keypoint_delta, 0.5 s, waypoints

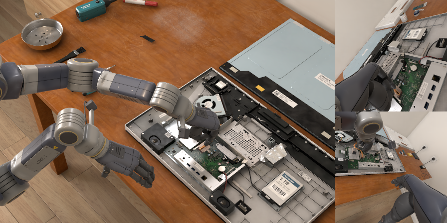R -141 1195 820, 0 100 0, 100 0 -7, 96, tips 15 -12 123, 21 106 124, 4 106 125, -13 107 122, -28 104 102. L 72 1302 1003, -1 100 0, -98 -1 -21, 0, tips 21 -44 80, 17 -47 124, 6 -43 75, -10 -40 66, -22 -39 60. Camera 1363, -2 76 65, 100 3 0

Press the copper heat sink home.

R500500500500500500500500500 L501518499501500499501500499t500500500i500501500m500500500r500500500l501500499
